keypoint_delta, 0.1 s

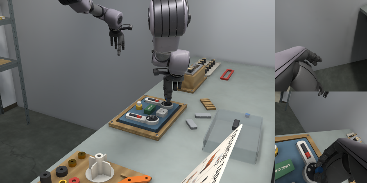R 133 502 1095, 0 100 0, -3 0 100, 13, tips 15 32 125, 22 59 126, 5 61 126, -12 41 60, -27 39 55. L -90 435 1564, 0 100 0, -7 0 -100, 96, tips 15 12 123, 26 -105 124, 5 -106 125, -16 -106 122, -40 -102 103. Base. Camera 569, 1 40 92, 100 -1 0

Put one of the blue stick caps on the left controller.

R500506500500500513500500487t500505499i500498500m500498499r500500500l500500500 L500500500 B500500500
